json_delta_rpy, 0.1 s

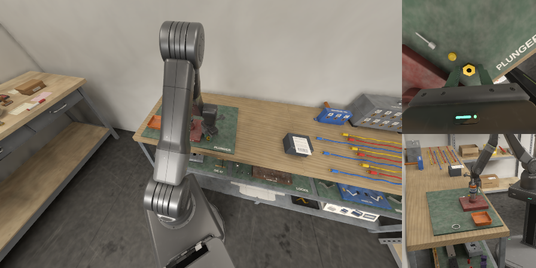R 344 -323 25, 0 0 -100, -99 -12 0, 42. Base. Camera -101 -37 708, 56 -29 -77, -46 -89 0

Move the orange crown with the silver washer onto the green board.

{"arm": {"position": {"x": 0.2, "y": 0.2, "z": 5.5}, "rotation": {"roll": 0.1, "pitch": 0.1, "yaw": 0.0}}}
